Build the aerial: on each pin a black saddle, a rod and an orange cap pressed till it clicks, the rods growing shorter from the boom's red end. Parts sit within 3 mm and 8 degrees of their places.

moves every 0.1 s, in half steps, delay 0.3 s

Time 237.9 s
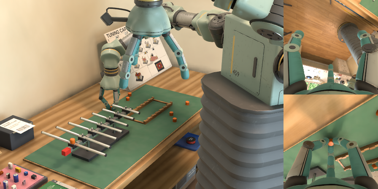C524 R471718713500600500600500496013t500486647i512507647m488507646e530620720 L506594493500600500462500592142t500582647i571459647m429459647e572559482

R478400380
R474412366e454496474
R472432355t500508496i489493494m509494495e439500462
R471448349t500507497i490494495m508495496e425498450
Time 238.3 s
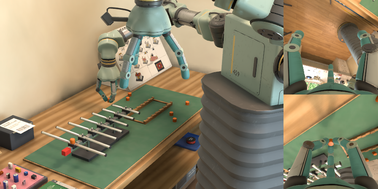C524 R469703701500600500600500496013t500486647i512507647m488507646e532617721 L506594493500600500462500592142t500582647i571459647m429459647e573559482

R471464345500498500500e415504437
R471478342i491494495
R472486339
R471492337
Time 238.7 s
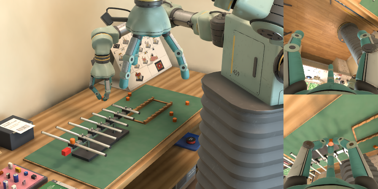C524 R465693680500600500600500496013t500486647i512508647m488507646e525617717 L506594493500600500462500592142t500582647i571459647m429459647e572559482

R469494338
R469496338
R469498338
R471498342
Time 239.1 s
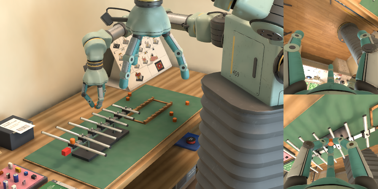C524 R460691656500600500600500497013t500486647i512508647m488507646e512618706 L506594493500600500462500592142t500582647i571459647m429459647e572559482

R475498356
R480500379
R486502412
R492506441
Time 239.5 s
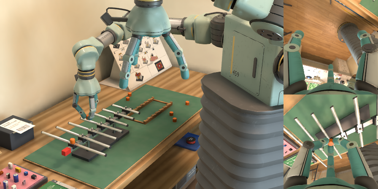C524 R454691633500600500600500497013t500486647i512507647m488507646e499620690 L506594493500600500462500592142t500582647i571459647m429459647e573559482

R497506469
R501506486
hold
hold
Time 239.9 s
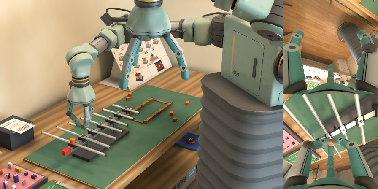C524 R452692619500600500600500497013t500486647i512507647m488507646e492622677 L506594492500600500462500592142t500582647i571459647m429459647e573559482

hold
hold
hold
hold
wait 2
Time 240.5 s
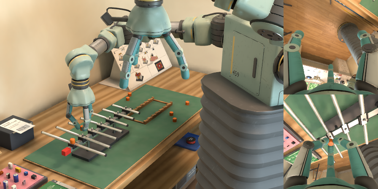C524 R452693618500600500600500497013t500486647i512507647m488507646e492622675 L506594493500600500462500592142t500582647i571459647m429459647e573559482

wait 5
R504498502i492493495m509496495
hold
hold
hold
hold
R502498499i490495495m507496496
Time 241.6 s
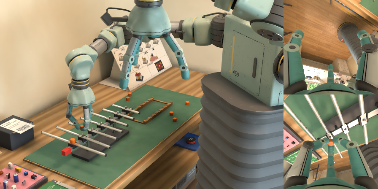C524 R452693618500600500600500497013t500486647i513507647m488507646e492622675 L506594493500600500462500592142t500582647i571459647m429459647e573559482

R500502500
R500506500
R501510502
R503510501
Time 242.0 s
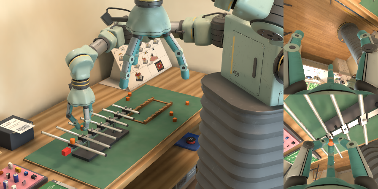C524 R452693618500600500600500497013t500486647i513507647m488507646e492622675 L506594493500600500462500592142t500582647i571459647m429459647e573559482

R503510501
R503510501
R503510501
R502510499
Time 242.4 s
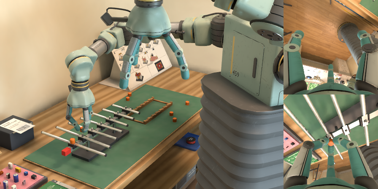C524 R451695618500600500600500497013t500486647i513507647m488507646e492623675 L506594493500600500462500592142t500582647i571459647m429459647e573559482

R502510499
R502510499
R503510501
R503510501
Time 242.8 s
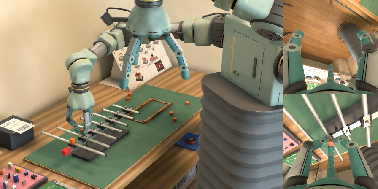C524 R451697618500600500600500497013t500486647i513507647m488507646e492624675 L506594493500600500462500592142t500582647i571459647m429459647e573559482

Rm507495497
hold
hold
hold
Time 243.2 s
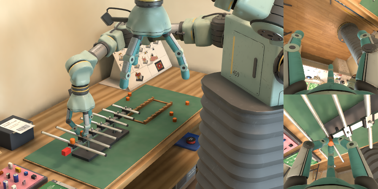C524 R451699618500600500600500497013t500486647i513507647m488507646e492625675 L506594492500600500462500592142t500582647i571459647m429459647e573559482

Rt500505498i493495497m506496497
Rt500502499i498498499m502499499
Rt500499500i501500500m499500500
Rt500498500i502501500m498501500
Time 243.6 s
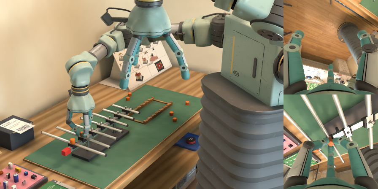C524 R451699618500600500600500497013t500486647i512508647m487507646e492626674 L506594493500600500462500592142t500582647i571459647m429459647e573559482

Rt500497500i503502500m497502500
R503496501t500497500
hold
hold
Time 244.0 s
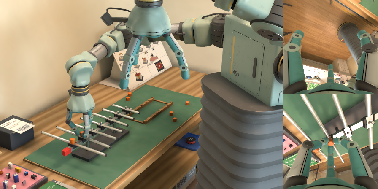C524 R451699618500600500600500497017t500484647i514508647m485508647e492626675 L506594493500600500462500592142t500582647i571459647m429459647e573559482

hold
R504494500i501500499
R504490500
R504484500
R503478501
R504476500
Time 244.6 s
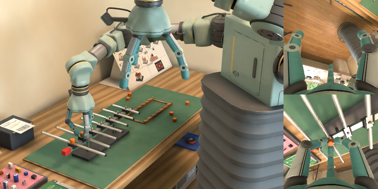C524 R451699618500600500600500497021t500482647i516510647m484509647e492626675 L506594493500600500462500592142t500582647i571459647m429459647e573559482

R504478500
R503482498
hold
Ri500499500
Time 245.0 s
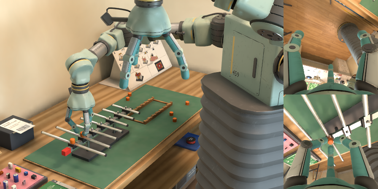C524 R451697618500600500600500497022t500482647i516510646m484509647e492624675 L506594493500600500462500592142t500582647i571459647m429459647e573559482

hold
hold
R503498501t500506499i496498500m504498500
hold
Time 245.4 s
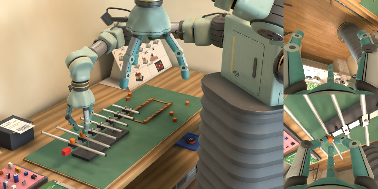C524 R451695618500600500600500497022t500482647i517509646m484509647e492623675 L506594493500600500462500592142t500582647i571459647m429459647e573559482

Rt500506500i496498500m504498500
Rt500504500i496498500m505497500
Rt500504500i496498500
Rt500505500i496498500m505497500
Rt500505500i495498500m505497500
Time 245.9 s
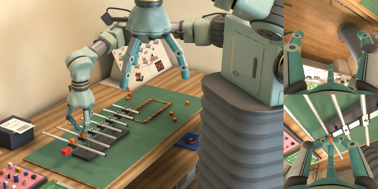C524 R451695618500600500600500497013t500487646i513507647m487508647e492623675 L506594493500600500462500592142t500582647i571459647m429459647e573559482

Rt500505500i495497500m505497500
Ri495497500m505497500
Rt500502499i498498499m503498498
R504498500t500506497i494496496m507496496
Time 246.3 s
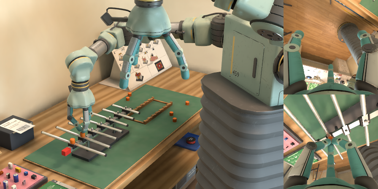C524 R451695618500600500600500497003t500493647i509505647m492505647e492623675 L506594493500600500462500592142t500582647i571459647m429459647e573559482

Ri494496496m507496496
R504502500
R503508501
R503514501
R502518499
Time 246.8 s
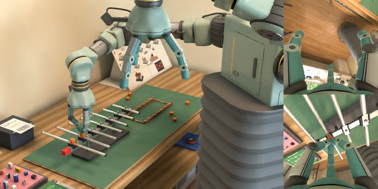C524 R452695618500600500600500497000t500494647i507504647m493504648e492623675 L506594493500600500462500592142t500582647i571459647m429459647e573559482

R503522501
R503528501t500509496i490494494m510493494
R504530502t500512494i486492491m514491491
R502530503t500508496i490494494m510493494
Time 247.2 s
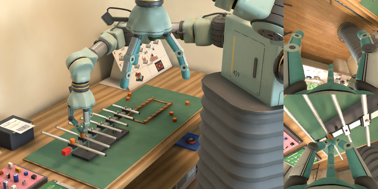C524 R452696618500600500600500497000t500494647i507504647m494504647e492624675 L507594493500600500462500592142t500582647i571459647m429459647e573559482

Rt500507497i491494495m508494495
R502530503502500499500
hold
Ri491494495
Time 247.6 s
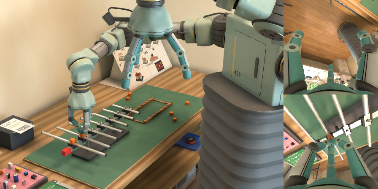C524 R452696618499600499600501497000t500495647i507505647m495505647e492625675 L507594492500600500462500593142t500582647i571459647m429459647e572559483

hold
R505516504t500504498i493495496m507494497
R505494504t500496499i500499498m499498498
R506474506t500487500i508504499m491503500
R510452508t500487500i510505500m488506500
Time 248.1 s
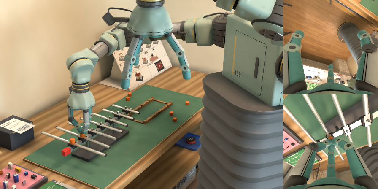C524 R451696618499600499600501496000t500495647i507505647m494505647e492625674 L507594492500600500462500592142t500582647i571459647m429459647e572559483

R527440521t500489501
R558444544
R588460568
R610478588t500499500i501501500
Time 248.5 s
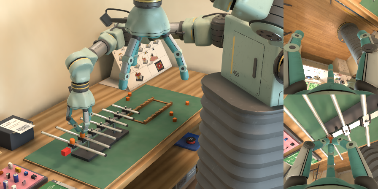C524 R451695618500600500600500497013t500485646i512507646m489507646e492623675 L506595492501600500462500592142t500582647i571459647m429459647e572559483

R620492597
R625502604
R627508605
R627510605
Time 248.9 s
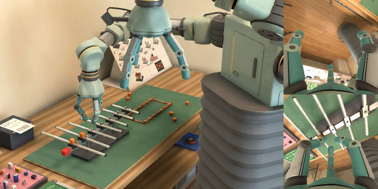C524 R461688626499600500600501497024t500480647i517510647m483510646e497619687 L507594493500600500462500592142t500582647i571459647m429459647e573559482

R628514602
R628518602
R630524601
R628528602
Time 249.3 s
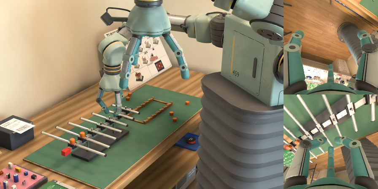C524 R479689642499600500600501497025t500480647i517510647m482510646e510619705 L506594493500600500462500592142t500582647i571459647m429459647e573559483

R627534601
R624538600
R623542598e630462556
R623544598e631460546
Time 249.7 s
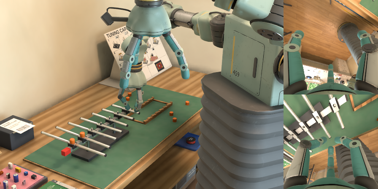C524 R498693657499600500600501497025t500480647i517510647m482510646e528617719 L506594493500600500462500592142t500582647i571459647m429459647e572559483

R623548598
R622552596
R613554588
R597556574
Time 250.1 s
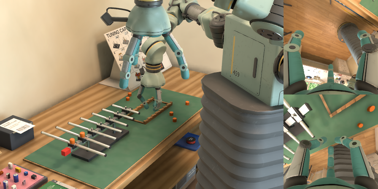C524 R514698671499600500600501497025t500480647i517510647m482511646e548611729 L506594493500600500462500592142t500582647i571459647m429459647e572559483

R570550553
R543544532
R521532515
R510522505
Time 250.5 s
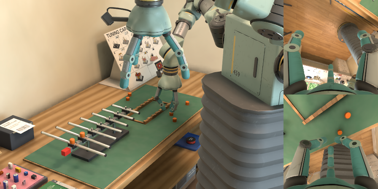C524 R533707686500600500600500497025t500480647i518510647m482511646e565605732 L507594493500600500462500592142t500582647i571459647m429459647e572559483

hold
hold
hold
R502498499
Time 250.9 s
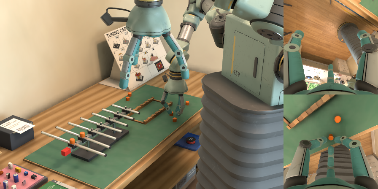C524 R538714691500600500600500497025t500480647i518510647m482511646e566605732 L506594493500600500462500592142t500582647i571459647m429459647e572559483

hold
hold
hold
hold
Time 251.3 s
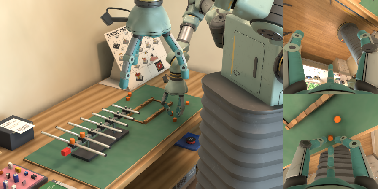C524 R539714691500600500600500497025t500480647i518510647m482511646e566605732 L506594493500600500462500592142t500582647i571459647m429459647e572559483

R502510499e497512502
R502520499e487516501
R502534499
R502536499
R502530499
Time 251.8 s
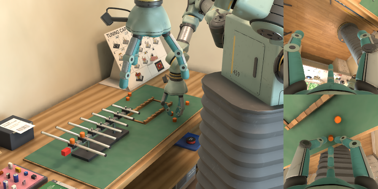C524 R538715691500600500600500497025t500480647i518510647m482511646e566606732 L506594493500600500462500592142t500582647i571459647m429459647e572559483

hold
hold
hold
hold
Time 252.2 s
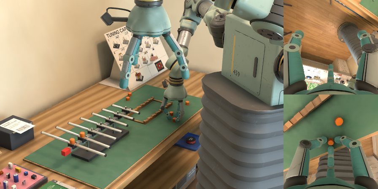C524 R538720691500600500600500497025t500480647i518510647m482511646e562609732 L506594493500600500462500592142t500582647i571459647m429459647e572559483

hold
Rt500505500i496498500m503498500
Rt500506500i495497500m504497500
Rt500506500
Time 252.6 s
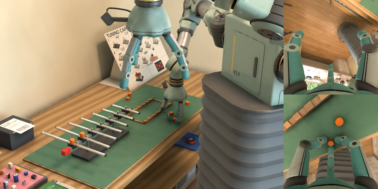C524 R538721691500600500600500497025t500480647i518510647m482511646e561610732 L506594493500600500462500592142t500582647i571459647m429459647e572559482

Rt500506500i495497500m504497500
Rt500506500i495497500m504498500
Rt500503498i496498498m503498498
Rt500506496i492495494m507496495
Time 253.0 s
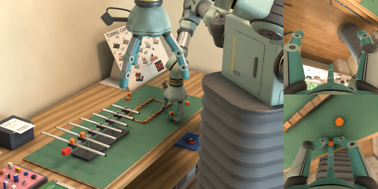C524 R538721691500600500600500497016t500485647i514508647m486508647e561610732 L506594493500600500462500592142t500582647i571459647m429459647e572559483

Rt500509494i487493491m512493492
R502494499i487492492
R502476499i488493493
R500454496m512494494
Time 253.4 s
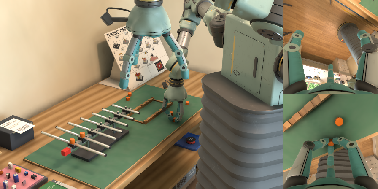C524 R538721691500600500600500497013t500487647i512507647m486508646e561610732 L506594493500600500462500592142t500582647i571459647m429459647e572559483

R481430481
R458414462
R429412441
R407418425
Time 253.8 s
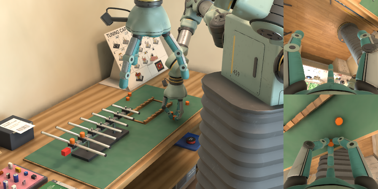C524 R538718691500600500600500497012t500487646i512507646m487507646e563608732 L506594493500600500462500592142t500582647i571459647m429459647e572559483

R391428414
R383436408
R381440404
R380444403
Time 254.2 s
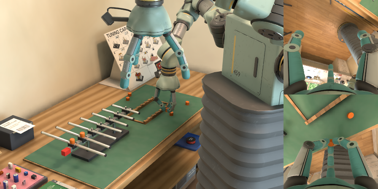C524 R528705683500600500600500497012t500488646i512507646m487507646e561607732 L507594493500600500462500592142t500582647i571459647m429459647e572559483

R380450403
R378456401
R377464399e366530423
R375474398e370524413
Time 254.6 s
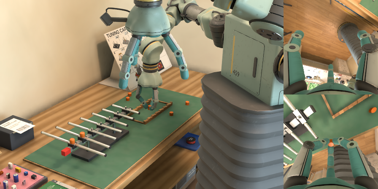C524 R509697669500600500600500497012t500488646i512507646m487507646e544613727 L506594493500600500462500592142t500582647i571459647m429459647e572559483

R372482398e373518404
R372490398e381516397
R373494399e387514388
R376496400e397510385
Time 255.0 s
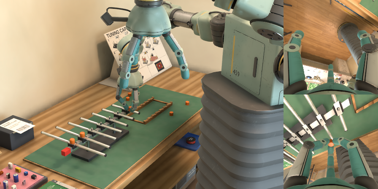C524 R490692654500600500600500497012t500488646i512507646m487507646e524618717 L506594493500600500462500592142t500582647i571459647m429459647e572559482

R389496411
R406498424
R433502445
R456506463
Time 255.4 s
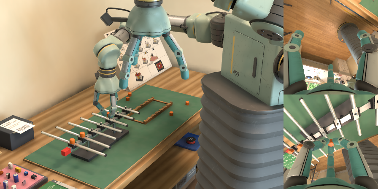C524 R473692641500600500600500497012t500488646i512507646m487507646e507620701 L506594493500600500462500592142t500582647i571459647m429459647e573559482

R479506480
R492506491i487494494
hold
hold
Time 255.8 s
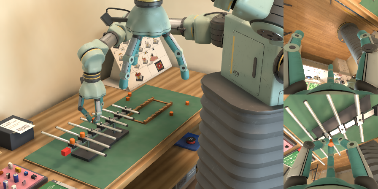C524 R460692630500600500600500497012t500488646i512507646m487507646e498621689 L506594493500600500462500592142t500582647i571459647m429459647e573559482

hold
hold
hold
hold
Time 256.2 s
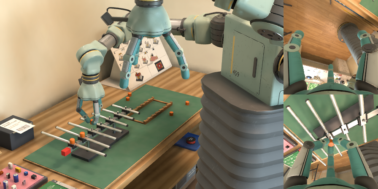C524 R459693630500600500600500497012t500488646i512507647m487507646e498621688 L506594493500600500462500592142t500582647i571459647m429459647e573559482

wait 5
R500498500
R497502499
R497506499
R499510498
R502512499
R502512499
